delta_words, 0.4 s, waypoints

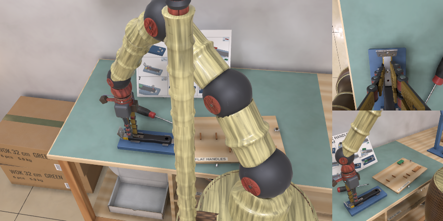R -202 1021 934, 2 100 0, 18 0 98, 14. Camera 1080, -4 70 72, 100 6 0

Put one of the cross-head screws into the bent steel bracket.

R up 7 tipaway 0 open 4
